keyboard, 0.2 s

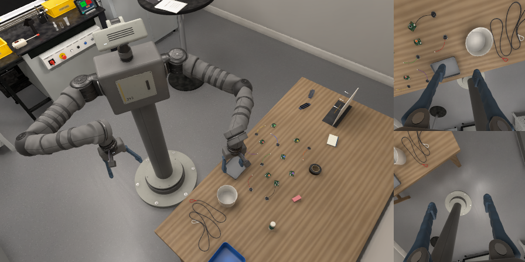R -378 1017 588, 13 99 -4, -88 10 -47, 124. L 103 1130 640, 0 100 0, -94 0 -34, 73. Camera 1300, -5 80 60, 100 6 0

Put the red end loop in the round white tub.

R> a11 r2 s36 k1 e2 l4 L> a34 f10 s27 e6 x14
